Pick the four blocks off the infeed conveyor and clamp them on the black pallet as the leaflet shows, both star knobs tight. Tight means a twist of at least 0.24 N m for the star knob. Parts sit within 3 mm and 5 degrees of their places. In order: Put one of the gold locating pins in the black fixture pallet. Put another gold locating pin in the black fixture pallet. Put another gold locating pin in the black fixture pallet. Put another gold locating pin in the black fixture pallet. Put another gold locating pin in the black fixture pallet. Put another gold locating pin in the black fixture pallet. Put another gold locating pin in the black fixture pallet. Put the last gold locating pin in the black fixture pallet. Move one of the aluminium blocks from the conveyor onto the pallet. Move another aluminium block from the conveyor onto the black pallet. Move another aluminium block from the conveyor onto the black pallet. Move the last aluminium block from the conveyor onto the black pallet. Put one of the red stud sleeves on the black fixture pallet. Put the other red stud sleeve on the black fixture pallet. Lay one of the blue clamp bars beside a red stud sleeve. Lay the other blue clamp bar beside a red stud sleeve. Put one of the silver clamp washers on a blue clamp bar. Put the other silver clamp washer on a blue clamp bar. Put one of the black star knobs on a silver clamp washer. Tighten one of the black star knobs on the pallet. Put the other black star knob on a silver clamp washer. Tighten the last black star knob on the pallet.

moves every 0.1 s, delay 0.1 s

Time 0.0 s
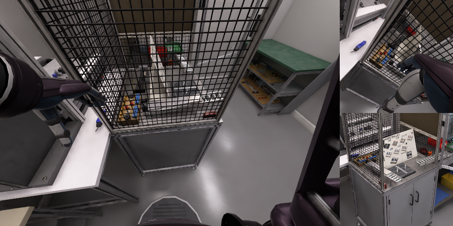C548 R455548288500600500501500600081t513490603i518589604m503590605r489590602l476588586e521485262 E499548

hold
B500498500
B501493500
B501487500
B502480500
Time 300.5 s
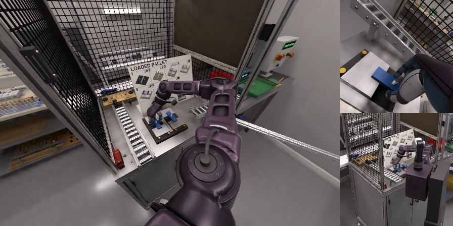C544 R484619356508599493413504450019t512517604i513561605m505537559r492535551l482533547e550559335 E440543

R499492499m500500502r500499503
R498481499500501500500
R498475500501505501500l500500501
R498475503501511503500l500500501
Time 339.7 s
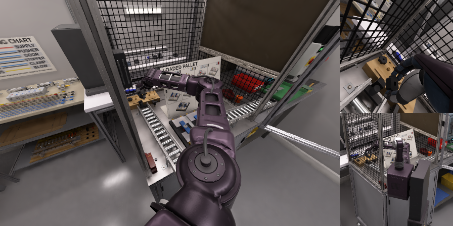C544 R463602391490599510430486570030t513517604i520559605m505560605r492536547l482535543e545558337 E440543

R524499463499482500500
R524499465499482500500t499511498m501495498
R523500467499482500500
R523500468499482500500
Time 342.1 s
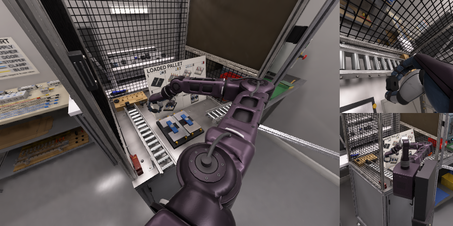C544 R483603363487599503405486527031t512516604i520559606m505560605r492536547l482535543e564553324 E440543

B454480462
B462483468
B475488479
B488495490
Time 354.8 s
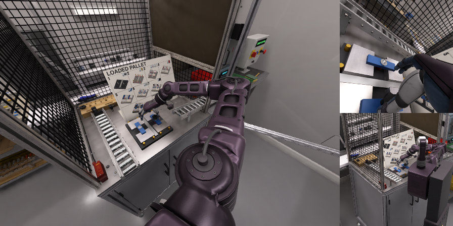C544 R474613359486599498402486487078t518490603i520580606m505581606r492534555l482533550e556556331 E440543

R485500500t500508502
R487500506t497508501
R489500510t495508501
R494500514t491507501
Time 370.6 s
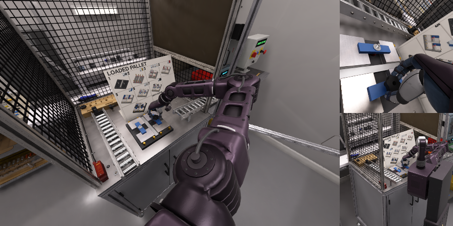C544 R483615363500600499403500524032t512515605i520560606m505559606r491534555l482533550e561552328 E440543

Rt503530491i499486495m500489495r500500497l500500498
Rt504539484i498481493m500484492l501500498
Rl501500498
Ri497480493m499483492r500500498l501501498
Rm499483493r500500498
Rt505534487i498481494m499484494r500500498l500500498
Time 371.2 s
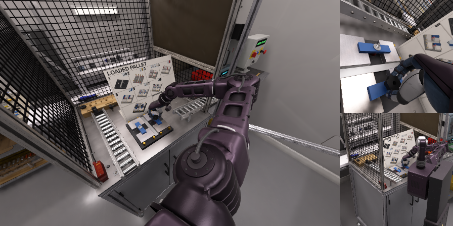C544 R483615363500600499403500524028t511518604i519559605m505559605r492534551l483533546e561552328 E440543

Rt505528490i499484495m500487495r500500498l500500498
R499499499501504500500t505527491i498485496m500488496r500500498
R499499499501512500500r500501498l500500498
R499499499500518500500t505529490i497484495m500487495r500501498l500501498e505499497
R500499500500520500500t506532488i498482495m500484494
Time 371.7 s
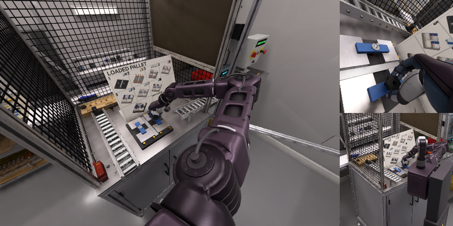C544 R483615363500600500406500535028t511518604i520558605m505559605r492534549l482533544e562551328 E440543

R500500500500520500500t507535485i498481493m500482492r500501499
R500500500500520500500t509537484i497481493m499481491l500501500
R500499500500517500500r500501499
R500499501500512500500t512537484
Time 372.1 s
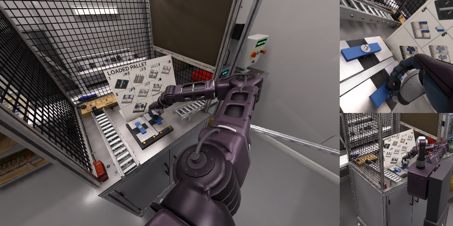C544 R483615363500600500418500558027t507519604i521557605m507560605r492535548l482534543e562551328 E440543

R501499501500509500500
R501499501500508500500t513537484m498481492
R501499500500507499500
R501499500500507499500t514538483
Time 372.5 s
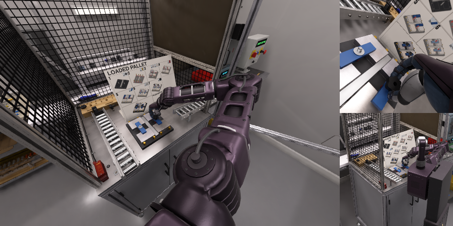C544 R483615363499600500428500570027t508518604i520557605m505559605r492536547l482535543e562552328 E440543

R500499500500508500500
R500499500500508500500
R501499500500507500500
R501499500500507500500
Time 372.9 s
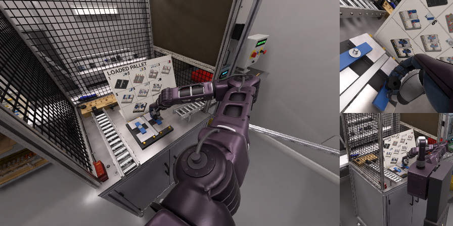C544 R483615363500600500435500576027t510519604i520557605m504559605r492536547l482535543e561552329 E440543

R501499500500508499500
R500500499500499500500
hold
hold
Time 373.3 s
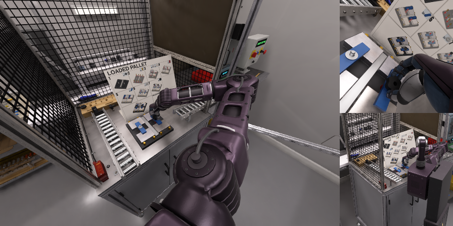C544 R483615363499600500438500579027t511519604i520557605m504559605r492536547l482535543e561552329 E440543

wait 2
Rt510532487i497483494m501484493
Rt504514497i499493498m500493498
Rt500499500i500501500m500501500
Rt500497500i500503500m499502500
R500499499500501500500t501496500i499504500m500504500
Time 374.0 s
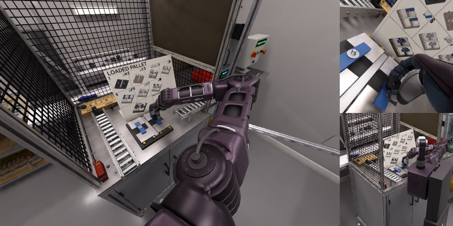C544 R483615363499600500437500577029t511518604i521558605m504560605r492536547l482535543e561552329 E440543

Rt501492500i499508500m500508500r500500502l500499502
Rt501494500i499508500m501507500r500499503l501498503
Rt501497500i500504500m501502500r500498506l500498505
Rt500501500m501499500l500500503
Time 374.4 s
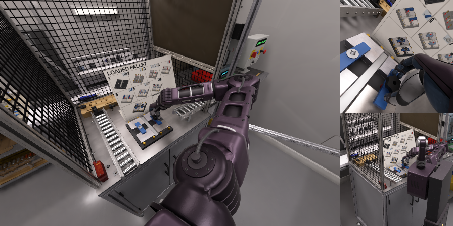C544 R483615363499600500437500578044t512511604i520566605m504568605r492536549l482534545e561552328 E440543

Ri500499500r500500503l500500503
Rt500501500r500500502
Rr500500502
Rl500500501
R499500499500492500500
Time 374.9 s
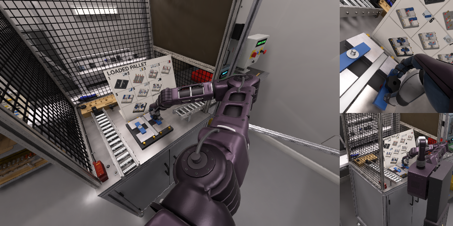C544 R483615363499600500437500578043t512512604i520567605m505567605r492534555l482533549e561552328 E440543

R499500499500482500500
R500500499500477500500
R500500500500476500500
R499499500501476500500
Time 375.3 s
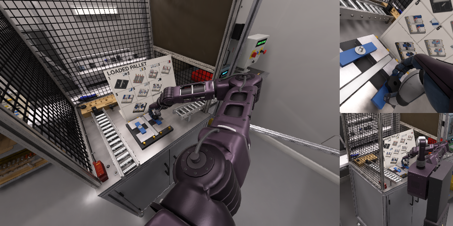C544 R483615363500600499419500559043t512512604i520567605m505567605r492534555l482533550e562551328 E440543

R499499500501476500500
R500500499500476500500
R499500499500476500500
R499500499500476500500
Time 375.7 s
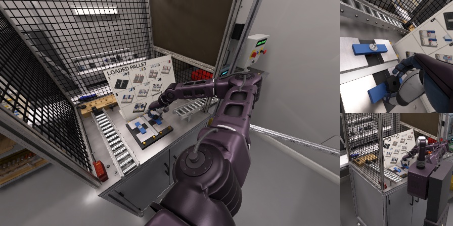C544 R483615363500600500404500527043t512512604i520567605m505567605r492534555l482533550e561551328 E440543

R499499499500477500500
R499499499501484501500
R499499498501493501500
hold
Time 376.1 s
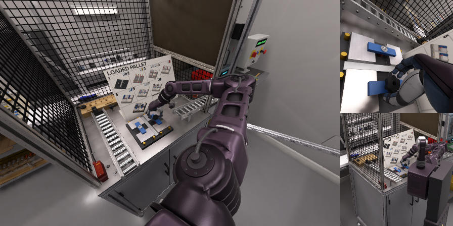C544 R483615363499600500400499500043t512512604i520567605m505567605r492534555l482533550e559553330 E440543

hold
R499500499t500503500i500496500m500496500
Rt500505500i500495500m500495500
R499501499500500499500i500495500m500495500
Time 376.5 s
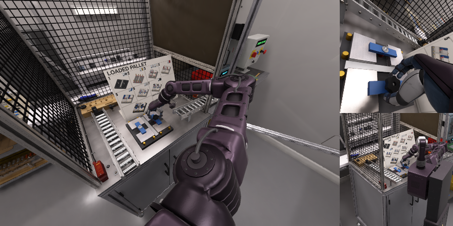C544 R483615363499600500400499499039t512513604i520565605m505565605r492534555l482533550e559553330 E440543

Rt500504500i500495500m500495500
Rt500499500i500495500m500495500
Ri500495500m500495500
Rt501504499i500498499m500498499
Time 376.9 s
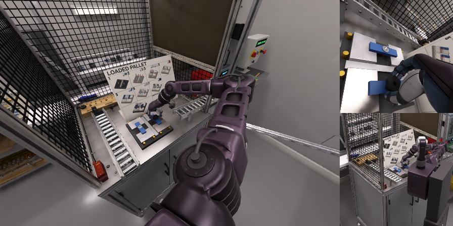C544 R483615363499600500400499499032t512515604i520560606m505560606r492534555l482533550e559553330 E440543

Rt502520496i499492498m500492497r500500499l501500499
Rt503534489i498486496m500486494r500500497l501500498
R500499499t504538485i498482494m500483492
Rt504536485l500500498
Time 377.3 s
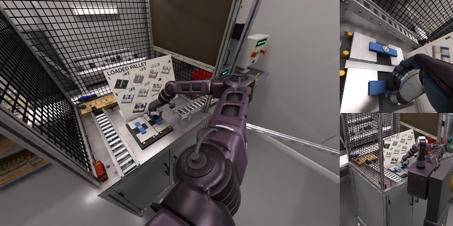C544 R483615363499600500400499499028t512518604i520559605m505559605r492534553l482533548e559553330 E440543

R499499499t505536485i497480494m499481492r500500498l500500498
Rr500500498
Rr500500498l500501498
R499499499500501500500
R499499499500507500500t506537484i496481493r500500498l500501498
R499499499500515500500
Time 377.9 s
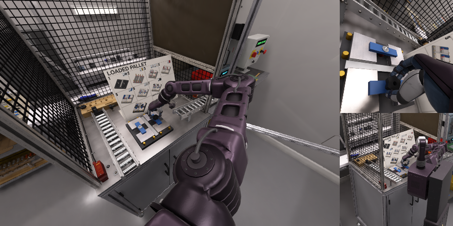C544 R483615363500600500400500503027t511518604i521557605m505559605r492534550l482534545e559553329 E440543

R499499500500519500500
R499499500500519500500r500501499l500501499
R499499500500520500500
R500499501500520500500t513537484m499480491r499501499
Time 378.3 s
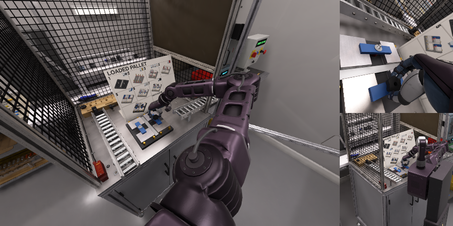C544 R483615363499600499405500531027t508518604i520556605m506559605r492535548l482535543e561550329 E440543

R500499502500516500500
R501499503501511500500e504503498
R501499503501508500500t513537484i498485495m498479491r500501499
R501499503500508500500
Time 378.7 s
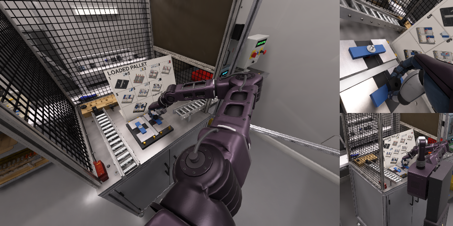C544 R483615363499600500411499546026t508518604i520555605m507559605r491535548l482535543e562551328 E440543

R500500500500498500500
Rt514537483i496485494m497478490
hold
hold
